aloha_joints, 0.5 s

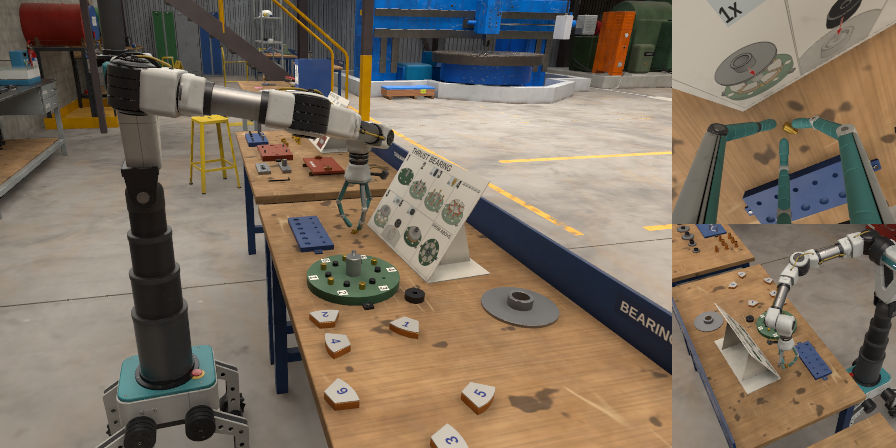R joints 83 17 -103 59 -89 73 12, 624 -25 850, 0 0 -100, -85 -52 0, 28, tips 0 -20 199, 18 10 200, -17 10 199. Torso joints 418. Base. Camera 123 -1410 1434, 28 89 -37, 96 -29 1
[1.441, 0.289, -1.799, 1.033, -1.553, 1.271, 0.204, 0.16, 0.000, -0.020, 0.199, 0.018, 0.010, 0.200, -0.017, 0.010, 0.199, 0.418, 0.000, 0.000, 0.000]

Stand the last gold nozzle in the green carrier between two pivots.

[1.417, 0.278, -1.805, 1.010, -1.564, 1.248, 0.201, 0.06, 0.000, -0.011, 0.199, 0.009, 0.005, 0.200, -0.010, 0.006, 0.199, 0.418, 0.000, 0.000, 0.000]
